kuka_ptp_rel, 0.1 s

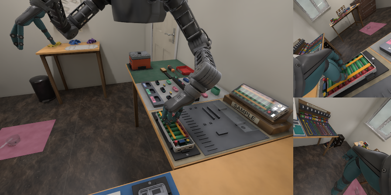R joints 49 18 -50 111 22 -105 54, 529 -35 313, 0 0 -100, 100 0 0, 96, tips 15 -12 123, 21 106 124, 4 106 125, -13 107 122. L joints -36 19 40 109 69 -70 -65, 268 487 42, 1 0 -100, -86 51 -1, 13, tips 17 -33 124, 24 -61 125, 6 -61 126, -10 -40 66. Torso joints 456. Base. Camera 659 715 431, -61 -58 -53, -69 73 0

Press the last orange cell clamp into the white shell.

R: PTP_REL {A1 0.00, A2 0.06, A3 0.03, A4 0.04, A5 0.03, A6 -0.02, A7 -0.04}
L: PTP_REL {A1 -0.01, A2 -0.23, A3 -0.26, A4 -0.32, A5 -0.08, A6 0.35, A7 -0.40}
L: GRIP(13.4)
